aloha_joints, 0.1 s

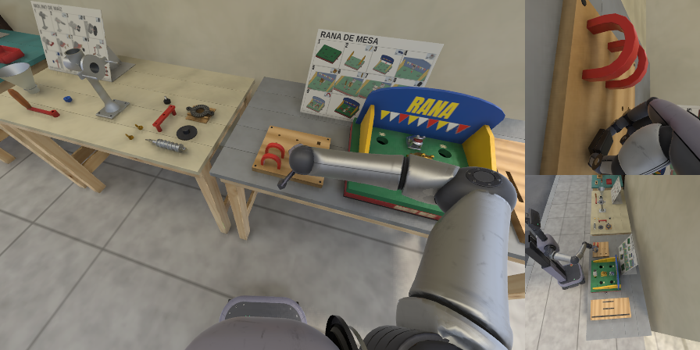R joints 94 42 69 107 -141 -67 52, 555 -117 -16, 17 -44 -88, 93 37 0, 14, tips 13 20 104, 13 57 105, 6 37 61, -8 34 54. Torso joints 714. Base. Camera 123 1 526, 58 2 -82, 3 -100 0
[1.632, 0.727, 1.206, 1.868, -2.466, -1.172, 0.914, 0.17, 0.013, 0.020, 0.104, 0.013, 0.057, 0.105, 0.006, 0.037, 0.061, -0.008, 0.034, 0.054, 0.714, 0.000, 0.000, 0.000]

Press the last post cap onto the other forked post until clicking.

[1.632, 0.727, 1.206, 1.868, -2.466, -1.172, 0.914, 0.01, 0.014, 0.032, 0.102, 0.015, 0.045, 0.102, 0.006, 0.037, 0.057, -0.008, 0.034, 0.052, 0.714, 0.000, 0.000, 0.000]
